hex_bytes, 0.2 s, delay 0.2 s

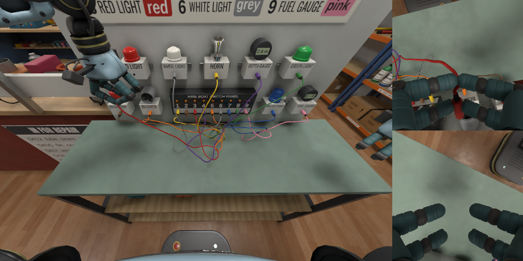R 510 337 214, 0 100 -1, -90 -1 -43, 26, tips 19 -21 109, 19 21 109, -19 21 109, -19 -20 109. L -208 225 309, 0 100 1, -98 0 21, 0, tips 19 7 108, 19 -7 108, -19 -11 108, -19 12 108. Base. Head 0 48. Camera 502, 0 74 67, 100 0 0

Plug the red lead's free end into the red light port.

800800800800800800C5A8008008008008008008008008008008008006E283B830800800800FFF800800800800800800800800800800800800800800800800800
